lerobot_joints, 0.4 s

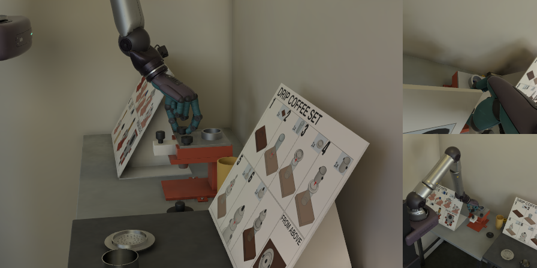R joints 5 57 0 112 28 -28 -9, 531 -60 109, 0 0 -100, 90 -43 0, 20, tips 17 30 124, 24 63 125, 6 67 125, -10 42 57, -22 42 52. Torso joints 856. Base. Camera 475 -1520 509, 7 96 -28, 100 -7 -1
{"j1.pos": 4.6, "j2.pos": 57.4, "j3.pos": 0.5, "j4.pos": 111.8, "j5.pos": 28.2, "j6.pos": -27.6, "j7.pos": -8.6, "grip.pos": 21, "thumb_x.pos": 17.1, "thumb_y.pos": 29.6, "thumb_z.pos": 124.4, "index_x.pos": 23.6, "index_y.pos": 63.3, "index_z.pos": 124.8, "middle_x.pos": 6.2, "middle_y.pos": 66.6, "middle_z.pos": 125.5, "ring_x.pos": -10.3, "ring_y.pos": 42.5, "ring_z.pos": 57.1, "little_x.pos": -22.1, "little_y.pos": 41.9, "little_z.pos": 51.9, "t1.pos": 856.2, "forward.pos": 0.0, "left.pos": 0.0, "turn_left.pos": 0.0}

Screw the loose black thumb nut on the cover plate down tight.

{"j1.pos": 17.6, "j2.pos": 57.8, "j3.pos": 8.0, "j4.pos": 111.9, "j5.pos": 1.7, "j6.pos": -26.2, "j7.pos": -11.5, "grip.pos": 32, "thumb_x.pos": 17.3, "thumb_y.pos": 25.1, "thumb_z.pos": 124.6, "index_x.pos": 23.9, "index_y.pos": 69.1, "index_z.pos": 125.2, "middle_x.pos": 6.3, "middle_y.pos": 72.3, "middle_z.pos": 125.8, "ring_x.pos": -10.4, "ring_y.pos": 42.6, "ring_z.pos": 57.1, "little_x.pos": -21.2, "little_y.pos": 41.3, "little_z.pos": 51.3, "t1.pos": 856.3, "forward.pos": -0.1, "left.pos": 0.0, "turn_left.pos": 0.0}
